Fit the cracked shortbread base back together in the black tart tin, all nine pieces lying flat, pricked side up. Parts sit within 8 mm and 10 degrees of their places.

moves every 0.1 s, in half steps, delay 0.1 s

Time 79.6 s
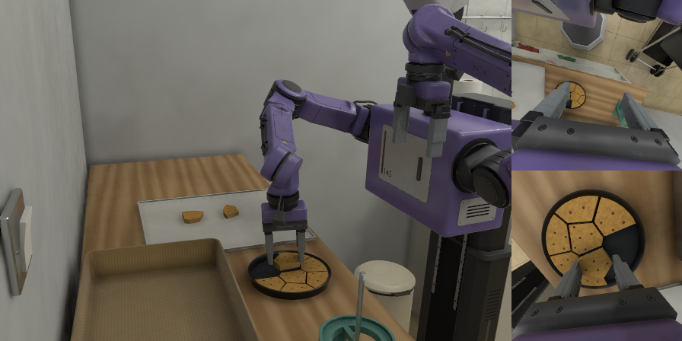C518 R517630495507600501400507496057e519555576 L577560480500600500534500406094e629539423

R500514500
R500512500
R500512500
hold
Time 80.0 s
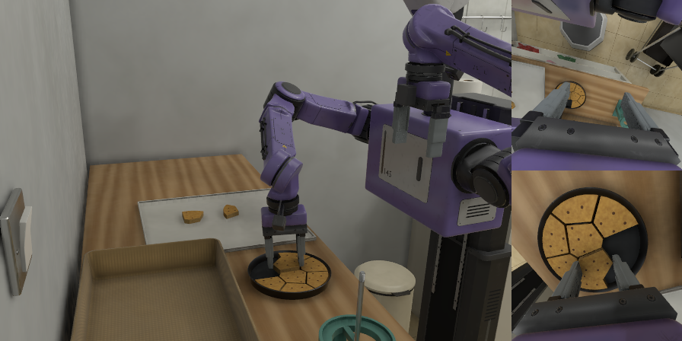C518 R517632495507600501400507496057e518556575 L577560480500600500534500406094e629539423

hold
hold
R500500500498500500510
R500500500498500500507
hold
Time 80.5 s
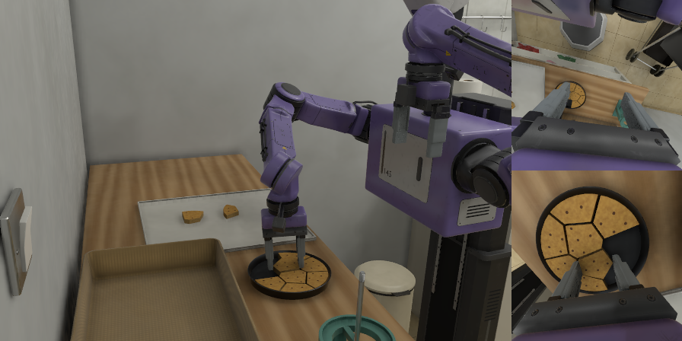C518 R517633495507600500400507496057e518556576 L577560480500600500534500406094e629539423

hold
hold
R502490502
R500476502
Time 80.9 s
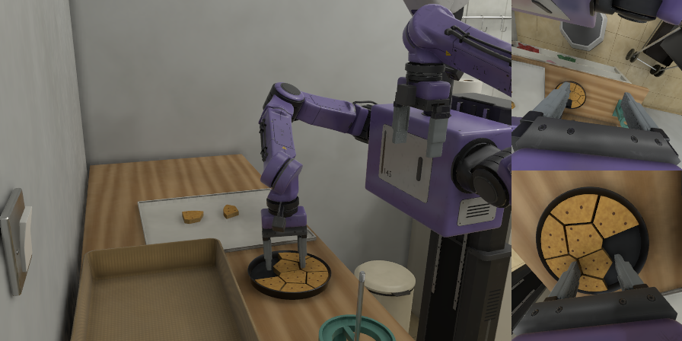C518 R517633495507600500400507496064e518556576 L577560480500600500534500406094e629539423

R496464508
R491458520500498500500
R482462541502496500500
R473470563502494502500
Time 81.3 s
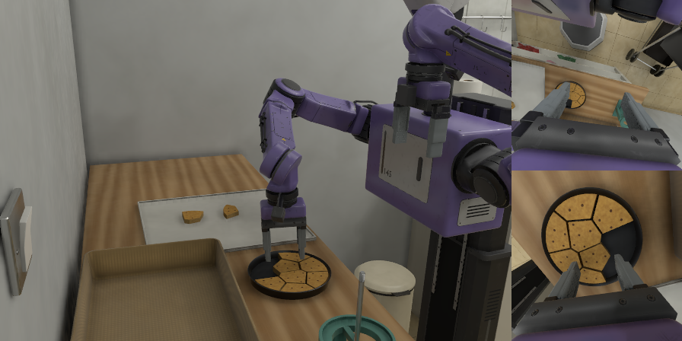C518 R516627498507600500400507495064e518553579 L577560479500600500534500406094e629539423

R460480588500492502500
R451488609500490502500
R444494625500488502500
R443498633500488502500
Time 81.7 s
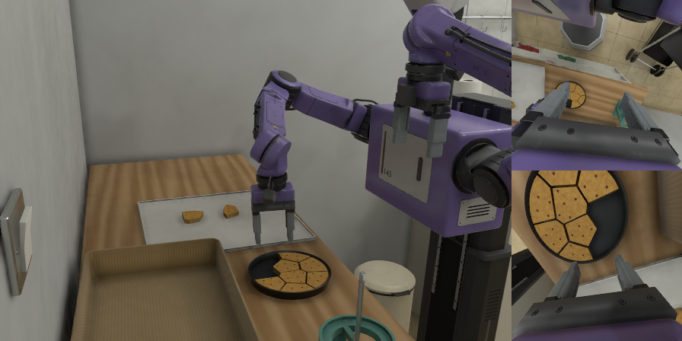C518 R508624514505600500401505490064e516549595 L577560480500600500534500406094e629539423

R441498635500488504500
R441500637500488504500
R439500637502488504500
R439500637502486502500
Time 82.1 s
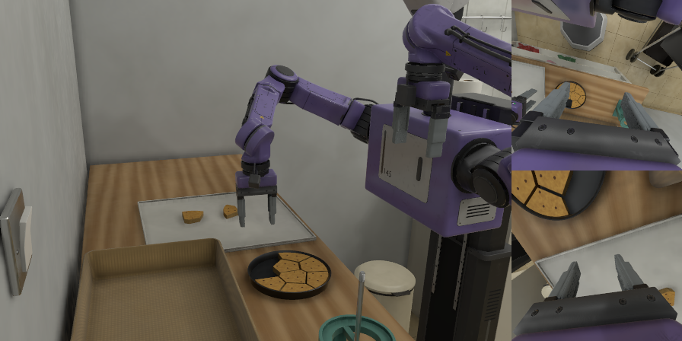C518 R500624534503600500401503484064e517549611 L577560480500600500534500406094e629539423

R439502637502486502500
R441506635500488504500
R444512629500488504500
R448516619500490504500
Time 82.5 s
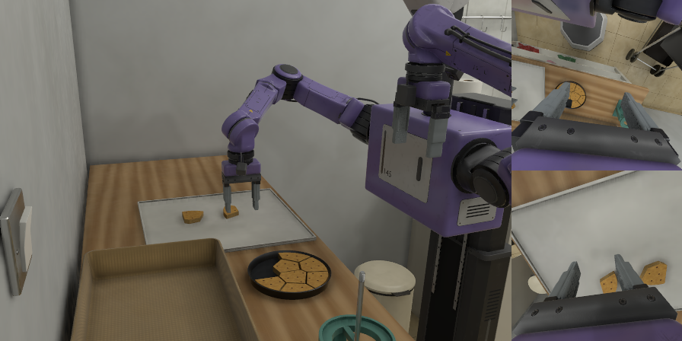C518 R489625559501600499403501476064e524551633 L576560480500600500534500406094e629539423

R457520598502490502500
R466522576
R477520551502496502500
R484516531
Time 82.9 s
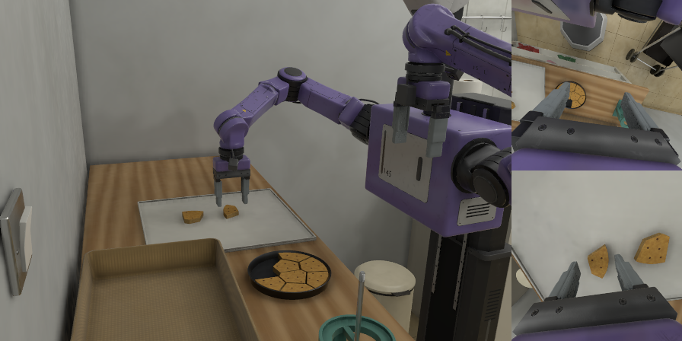C518 R483628573500600500404500472064e527553641 L577560480500600500534500406094e629539423

R493510516
hold
hold
hold
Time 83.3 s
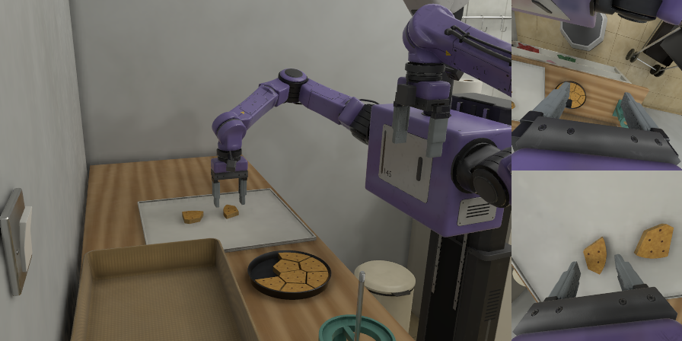C518 R482629575500600500404500471064e528555643 L577560480500600500534500406094e629539423

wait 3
R500504500500498500487
R500510500
R500516500
R500520500
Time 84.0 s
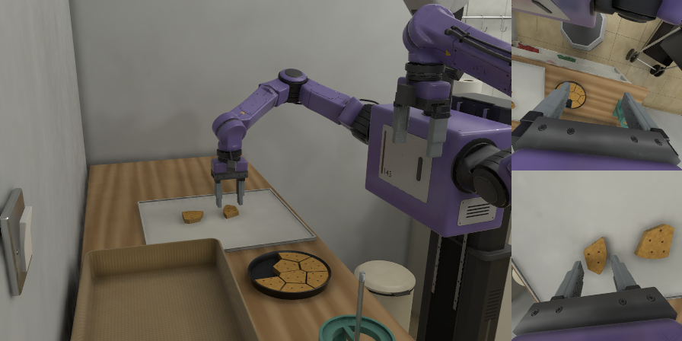C518 R482630575500600500404500470051e528555642 L577560480500600500534500406094e629539423

R498518500
R500514500
hold
hold
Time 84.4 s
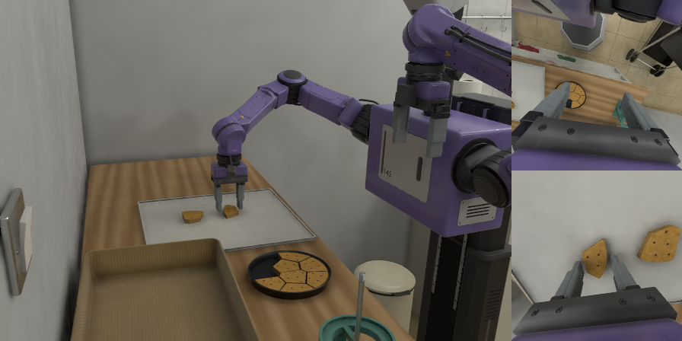C518 R481633575500600500404500471051e527556642 L576560480500600500534500406094e629539423

hold
R500500500500500498497
R500500500500500498496
hold
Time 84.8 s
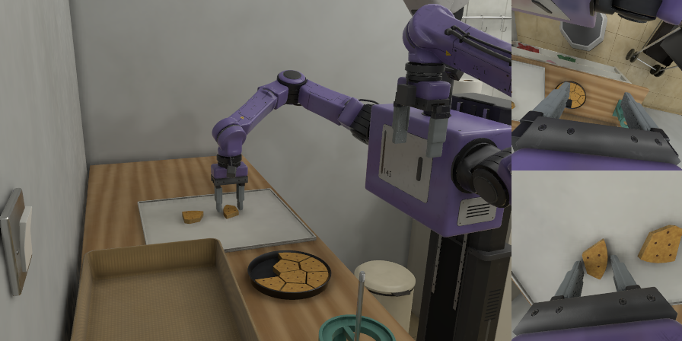C518 R482633576500600500404500470047e527556642 L577560480500600500534500406094e629539423

R500500500500500500497
hold
R500500500500500500497
hold
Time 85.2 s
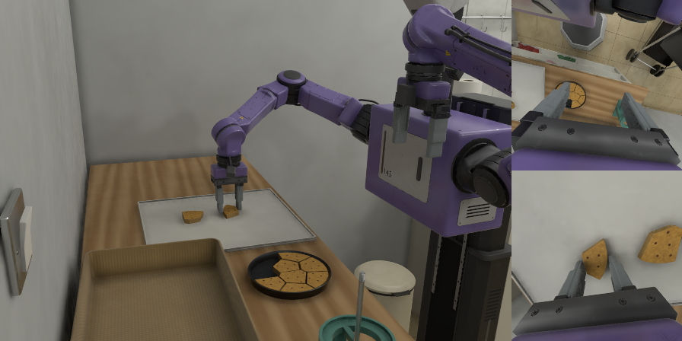C518 R481633575500600500404500470041e527556642 L577560480500600500534500406094e629539423

R500500500500500500497
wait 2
R500498500500500500496
R500486500500500500508
R500470498
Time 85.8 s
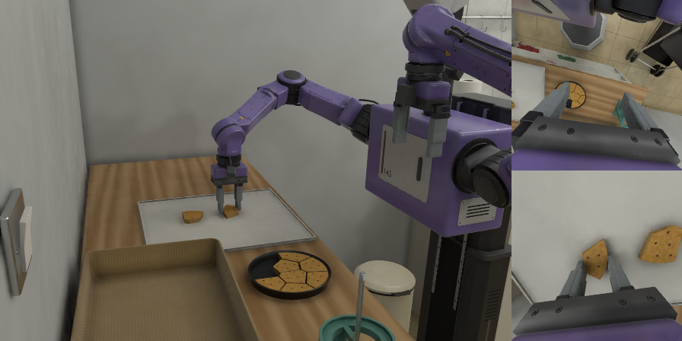C518 R481633576501600500404501470041e527556642 L577560480500600500534500406094e629539423

R505458486500504500500
R511456471500510500500
R521464445500518500500
R528474424500526500500
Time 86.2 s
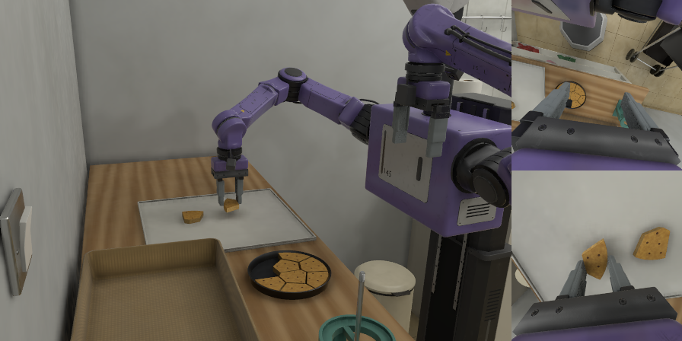C518 R483626572500600500403500475041e527553640 L577560480500600500534500406094e629539423

R539482398500534502500
R546490380500542502500
R551494365498546502500
R553498359498548500500
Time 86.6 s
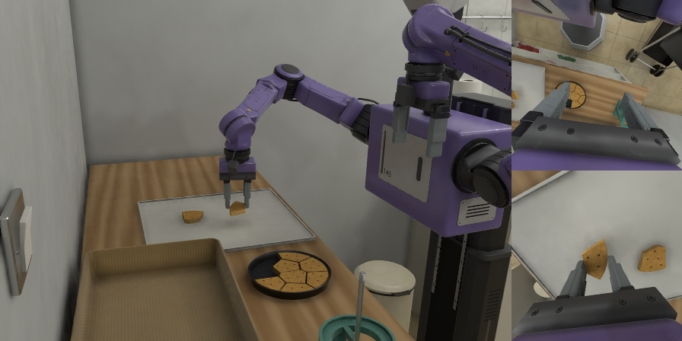C518 R490624553499600501400499497041e522549628 L577560480500600500534500406094e629539423

R553500357498548500500
R553502357498548500500
R553504359498548502500
R553506361498548502500
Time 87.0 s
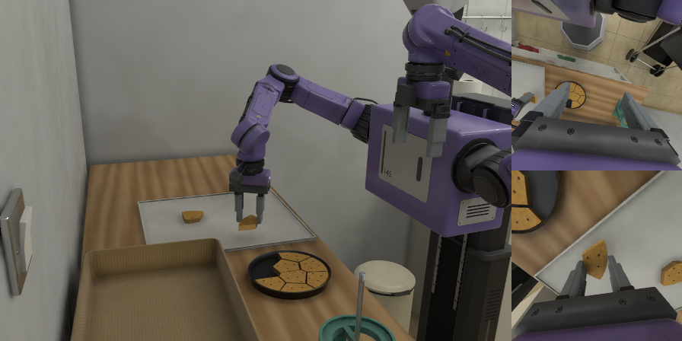C518 R498624529500600501403499525041e517548608 L576560480500600500534500406094e629538423

R550510371498544502500
R544514384498540502500
R535518408498530500500
R527518431498524500500
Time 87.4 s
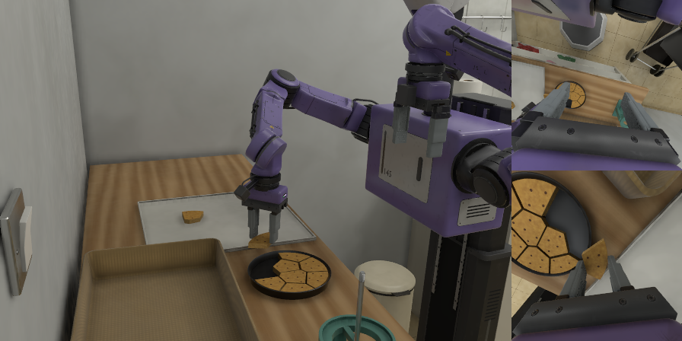C518 R506626509499600501412498547041e516550589 L577560479500600500534500406094e629538423

R516516457498514500500
R507512476500510500500
R503506490500504500500
hold
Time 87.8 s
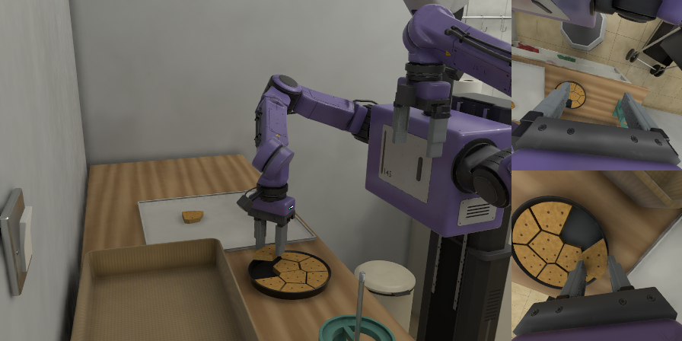C518 R508628503499600501415499553041e517552583 L577560480500600500534500406094e629539423

R500500498
hold
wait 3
R500502502
R500506500
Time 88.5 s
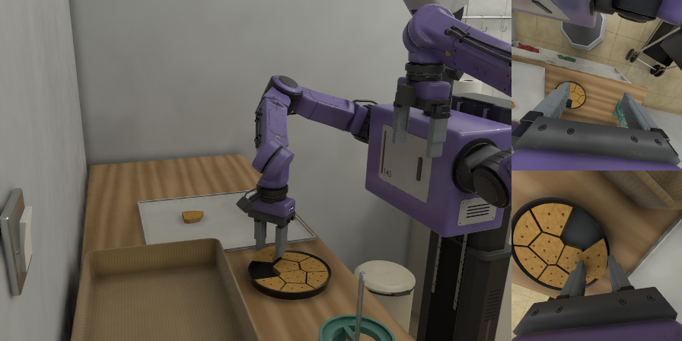C518 R508629503499600501415499553041e517552583 L577560480500600500534500406094e629539423

R498510500500500502500
R498512500
R498514500
R500514500
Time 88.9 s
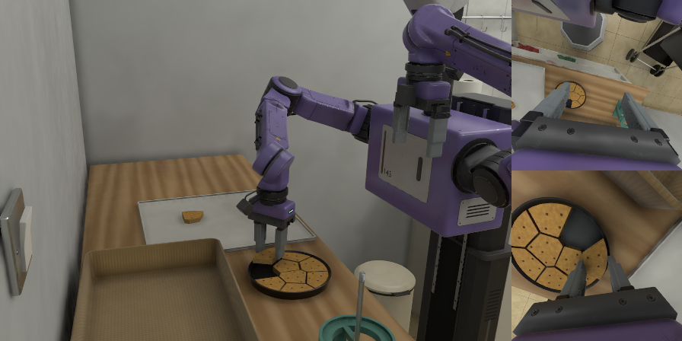C518 R508630503498600501415498553041e517553583 L577560480500600500534500406094e629539423

R500512500
R500508500
hold
hold
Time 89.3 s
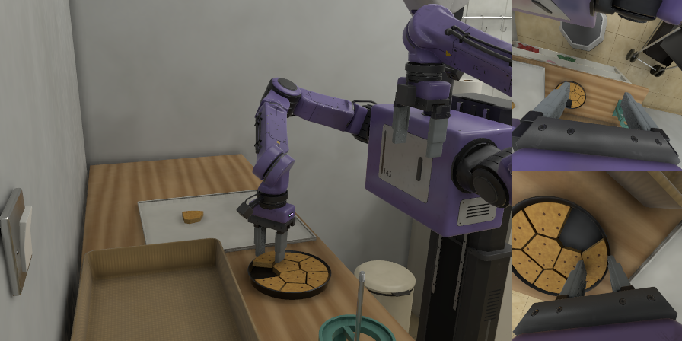C518 R508632503498600501415498553041e516554583 L577560480500600500534500406094e629539423

hold
R500500500500500500527
hold
hold
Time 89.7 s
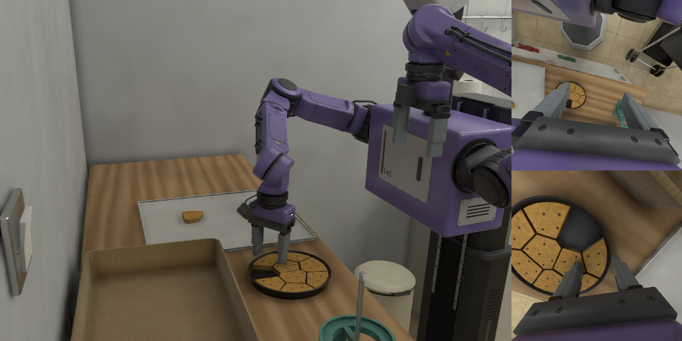C518 R508632503498600501415498553068e516554583 L577560480500600500534500406094e629539423

hold
R500498502
R500486502
R498474502
R491464510500498500500
R479462525500496500500
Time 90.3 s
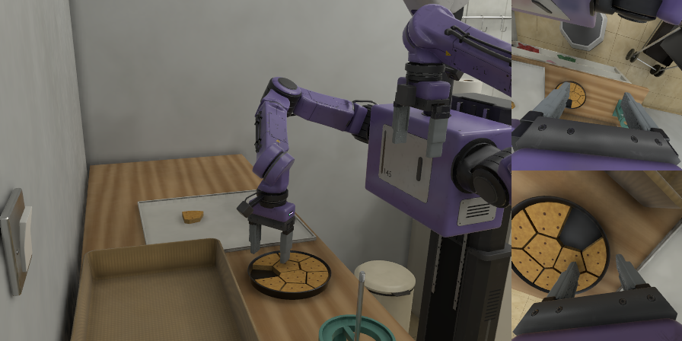C518 R508630503498600501415498553068e517552583 L576560480500600500534500406094e629539423

R462468548500490498500
R445476569500486498500
R426484590500482498500
R413492606500480500500
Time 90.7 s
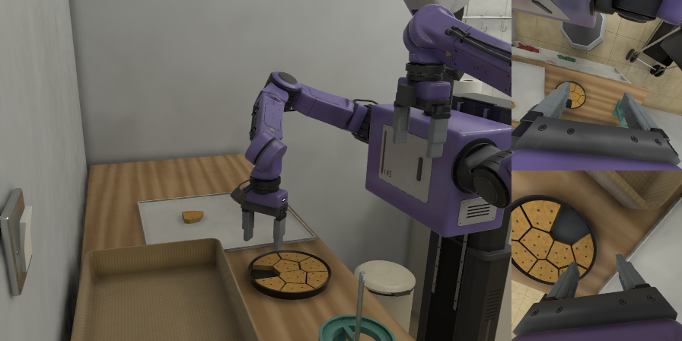C518 R501625511499600501412499548068e516550593 L577560479500600500534500406094e629539423

R402496617500478500500
R398498623500478500500
R396498623500476498500
R396500625500476498500
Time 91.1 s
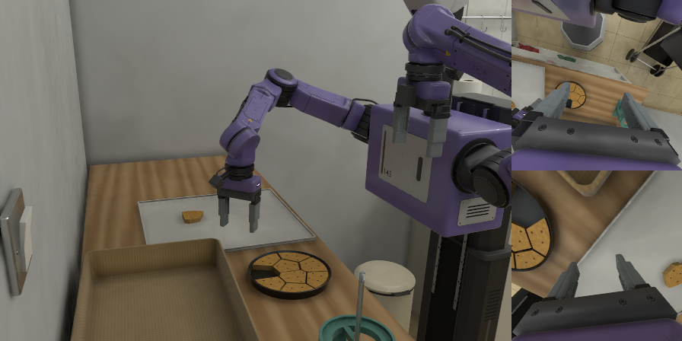C518 R485624531499600500407499537068e516551609 L577560480500600500534500406094e629539423

R398504623500476500500
R400508621502476500500
R408514613502478500500
R417518600502480500500
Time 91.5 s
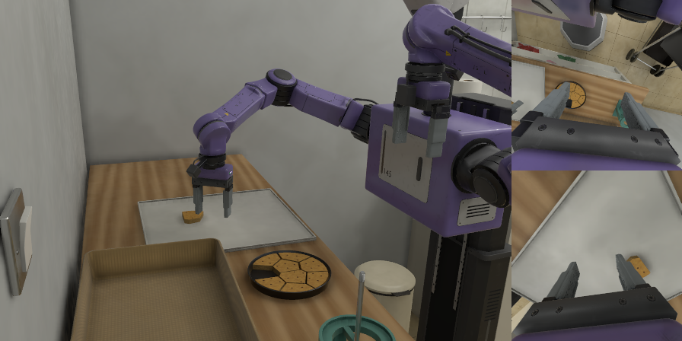C518 R468625551500600500403500523068e517553619 L577560480500600500534500406094e629539423

R434520581500484500500
R449522561500488500500
R468518538
R481514521
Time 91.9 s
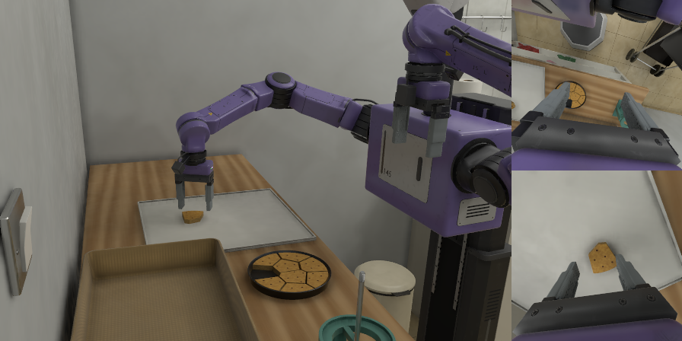C518 R457628565500600499401501514068e517556621 L576560480500600500534500406094e629539423

hold
R498504504
hold
hold
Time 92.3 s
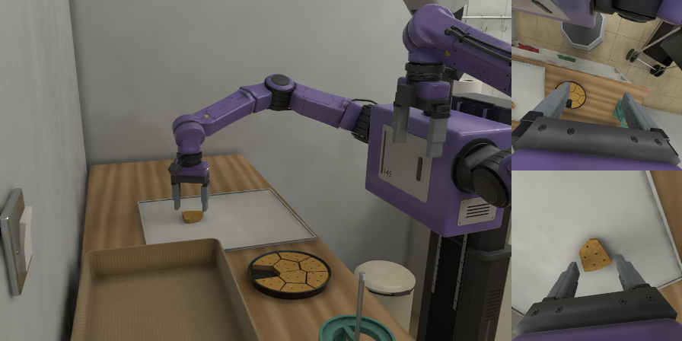C518 R456629567500600500401500514068e517557622 L577560480500600500534500406094e629539423

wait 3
R500504500500498500500
R502508500
R502516500
R502518500
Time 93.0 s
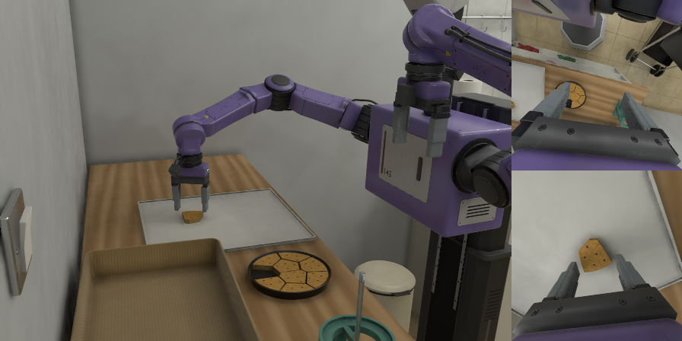C518 R456631567500600500401500513068e516557622 L577560480500600500534500406094e629539423

R500518500
R500512500
hold
R500502498
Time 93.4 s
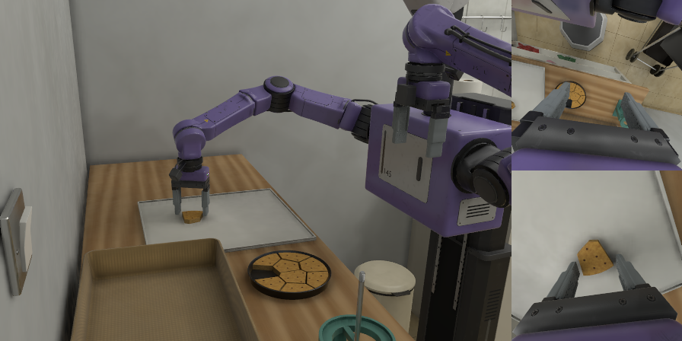C518 R456633567500600500401500513068e516558622 L576560480500600500534500406094e629539423

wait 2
R500500500
R500500502500500500497
R500500502500500500496
hold
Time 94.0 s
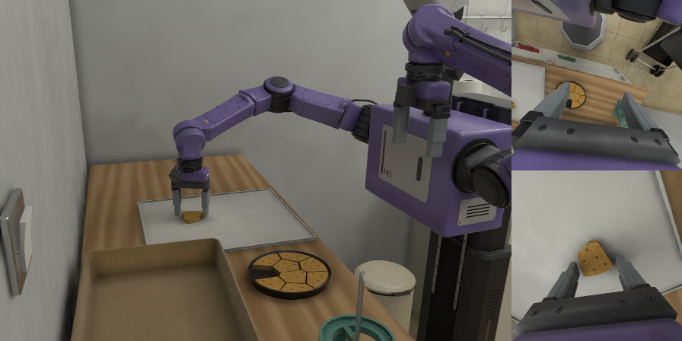C518 R456633567500600500401500513064e516558622 L577560480500600500534500406094e629539423

R500500500500500500497
hold
R500500500500500500497
hold
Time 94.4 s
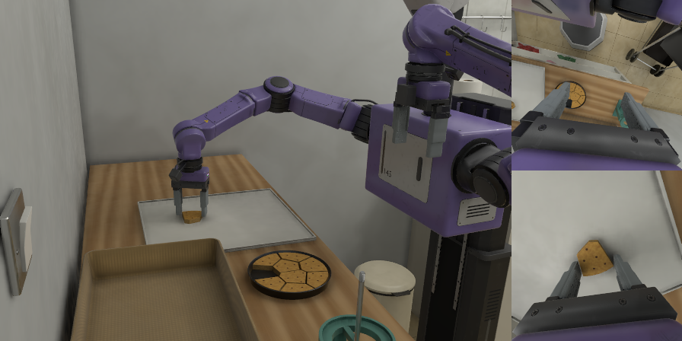C518 R456633567500600500401500513061e516558622 L577560480500600500534500406094e629539423

R500500500500500500497
R500494500
R500464500
R502430498500500500496
R507404488500494502508
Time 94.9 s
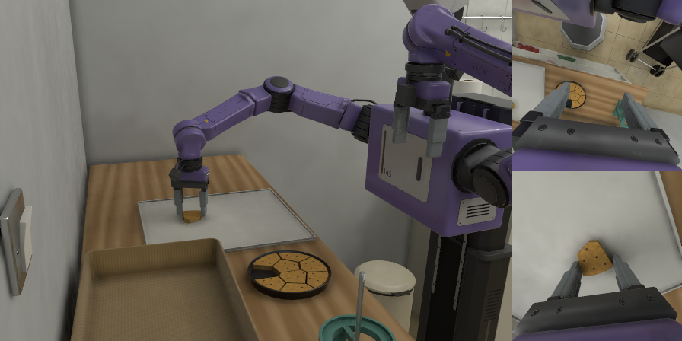C518 R455631567500600500401500513058e517556622 L576560480500600500534500406094e629539423

R519400473502484500500
R531412448502472500500
R542428428502460500500
R555450403500446500500
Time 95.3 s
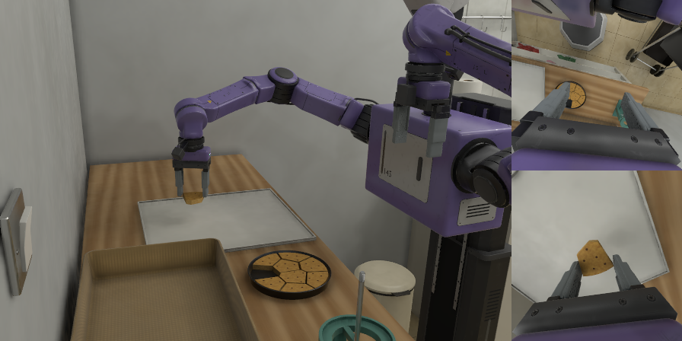C518 R459615562500600500400500503058e518549619 L577560480500600500534500406094e629539423

R566466387500436500500
R574482376500428500500
R578490370500426500500
R579496368498424500500
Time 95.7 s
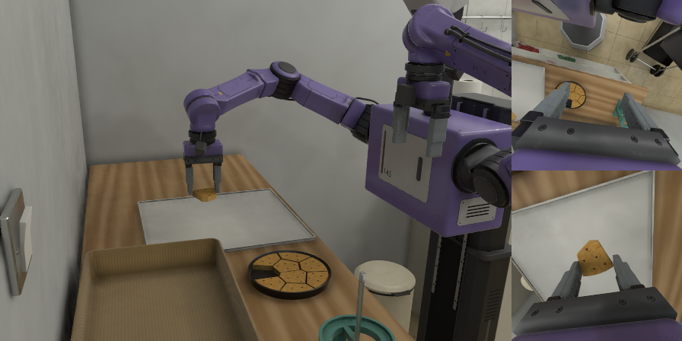C518 R469609543499600501406500467058e518545609 L577560480500600500534500406094e629539423

R579500366498424500500
R577500368498424500500
R577500368498424500500
R579500368498426500500
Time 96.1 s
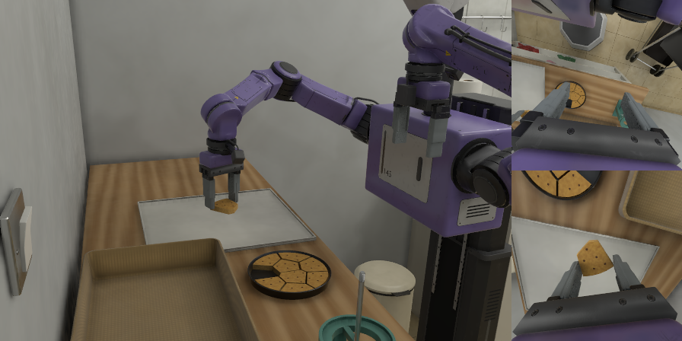C518 R483609520499600500429499429058e518545594 L576560480500600500534500406094e629539423

R578502370498426500500
R572512380498432500500
R563528395498440500500
R550548415498452500500
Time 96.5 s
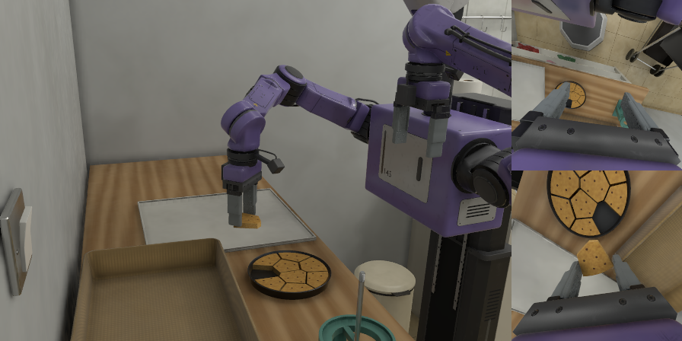C518 R495610499500600499465499406058e521547577 L577560479500600500534500406094e629539423

R537564436498464500500
R522574461498476500500
R513576479
R506566492500494500500
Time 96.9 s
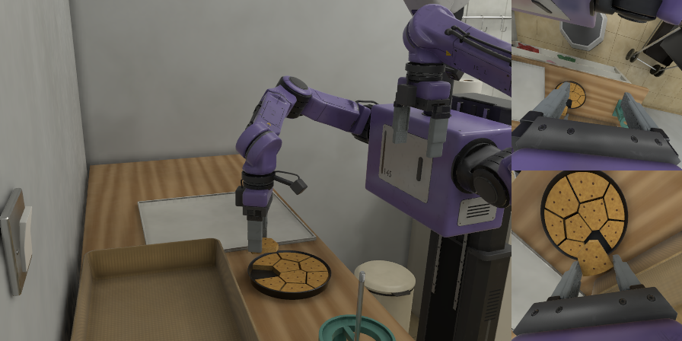C518 R501619489500600499484499401058e522552570 L577560479500600500534500406094e629539423

R502550498
R500528500
hold
hold
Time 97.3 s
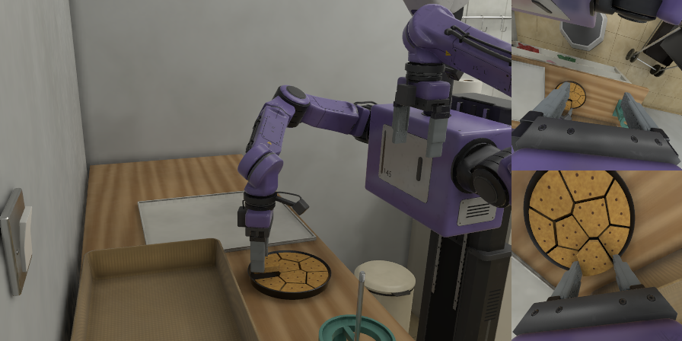C518 R502628488500600499487499401058e521557569 L576560480500600500534500406094e629539423

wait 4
R500502500
R498506500
R498510500
R498514500
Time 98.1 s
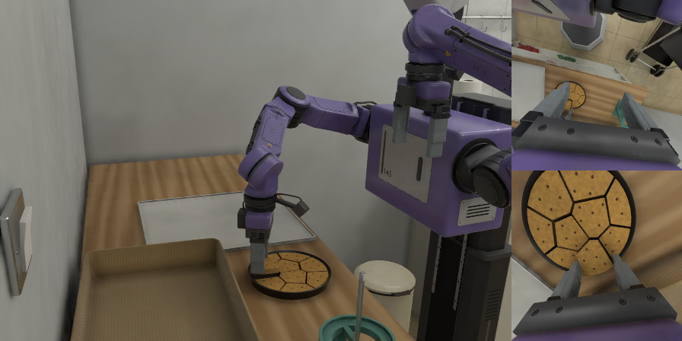C518 R502629488500600499487499401058e521558569 L577560480500600500534500406094e629539423

R500514500
R500514500
R500512500
hold
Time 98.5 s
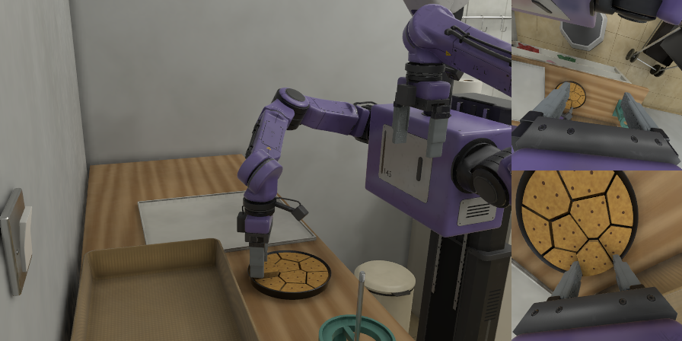C518 R502631488500600499487499401058e520559568 L577560480500600500534500406094e629539423

R500504500
hold
hold
R500500500500500502513
hold
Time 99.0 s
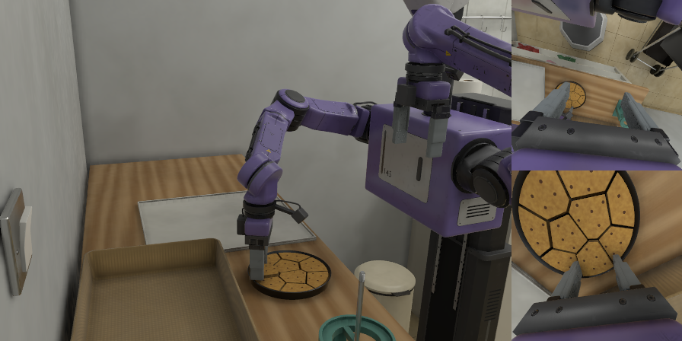C518 R502632488500600499487499401058e520559568 L577560480500600500534500406094e629539423

hold
hold
R502492500
R502478502
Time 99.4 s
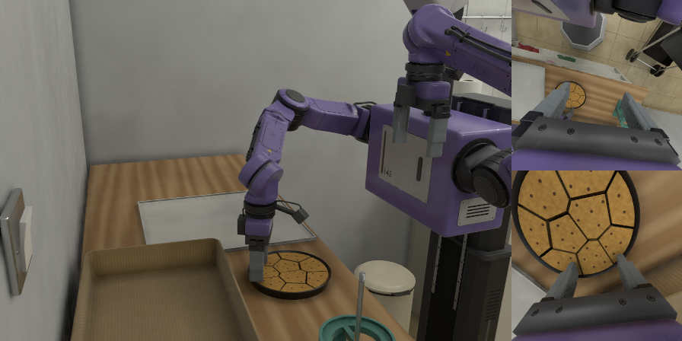C518 R502632488499600499487499401071e521559568 L577560480500600500534500406094e629539423

R502458502
R504440504
R508424506
R512414509
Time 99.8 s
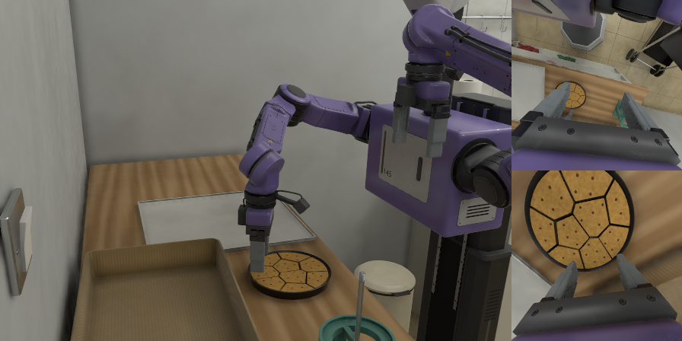C518 R502625488499600499487498401071e521556569 L576560480500600500534500406094e629539423

R515412513502500498500
R517416515
R519428513
R515444511502500500500
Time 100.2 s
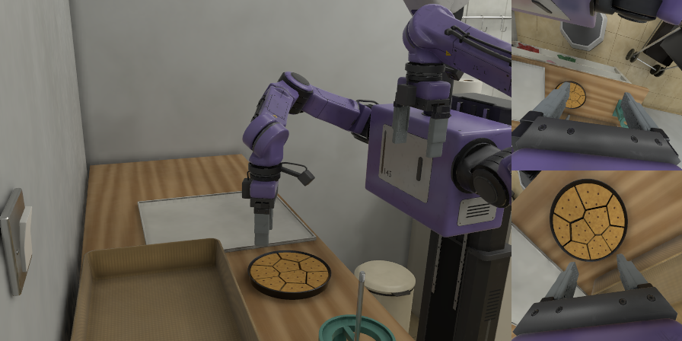C518 R505609490500600499487499401071e523547572 L577560480500600500534500406094e629539423

R508464508
hold
hold
hold
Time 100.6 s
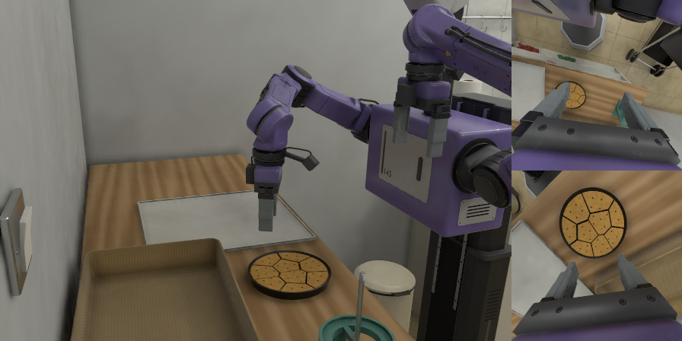C518 R506605491500600500487500401071e524545573 L577560480500600500534500406094e629539423

hold
hold
hold
hold
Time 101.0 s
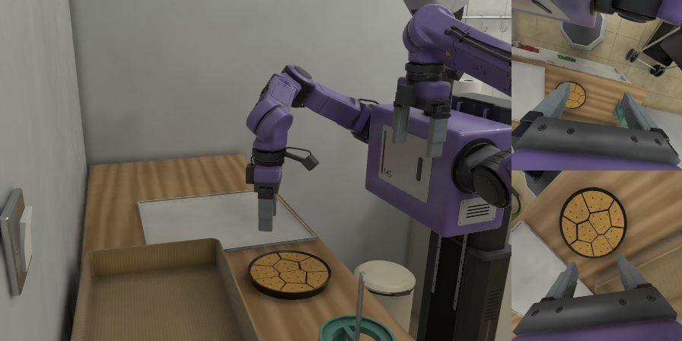C518 R506605491500600500487500401071e524545573 L577560480500600500534500406094e629539423

hold
hold
hold
hold
